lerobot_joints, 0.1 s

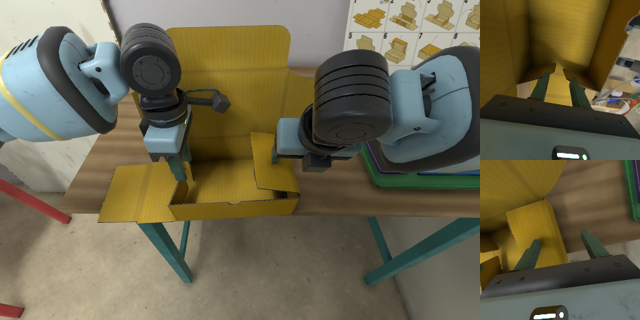R joints 113 33 -76 123 65 -100 86, 486 -111 923, 41 0 -91, -4 -100 -1, 78. L joints 114 30 -78 103 88 -100 -19, 488 111 901, -2 -1 -100, -100 3 2, 39. Torso joints 354. Base. Head 0 50. Camera 208 -1 1250, 64 0 -77, 0 -100 0
{"right_j1.pos": 113.0, "right_j2.pos": 33.4, "right_j3.pos": -76.2, "right_j4.pos": 122.9, "right_j5.pos": 65.0, "right_j6.pos": -100.0, "right_j7.pos": 86.2, "right_grip.pos": 71, "left_j1.pos": 114.0, "left_j2.pos": 30.0, "left_j3.pos": -77.5, "left_j4.pos": 103.5, "left_j5.pos": 87.8, "left_j6.pos": -100.0, "left_j7.pos": -18.9, "left_grip.pos": 36, "t1.pos": 353.7, "forward.pos": 0.0, "left.pos": 0.0, "turn_left.pos": 0.0, "pan.pos": -0.1, "tilt.pos": 50.0}

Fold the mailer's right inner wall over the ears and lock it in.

{"right_j1.pos": 111.7, "right_j2.pos": 32.9, "right_j3.pos": -78.6, "right_j4.pos": 123.6, "right_j5.pos": 59.8, "right_j6.pos": -99.4, "right_j7.pos": 87.8, "right_grip.pos": 66, "left_j1.pos": 113.1, "left_j2.pos": 30.2, "left_j3.pos": -78.4, "left_j4.pos": 103.5, "left_j5.pos": 87.1, "left_j6.pos": -99.7, "left_j7.pos": -19.2, "left_grip.pos": 38, "t1.pos": 353.1, "forward.pos": 0.0, "left.pos": 0.0, "turn_left.pos": 0.0, "pan.pos": -0.1, "tilt.pos": 50.0}
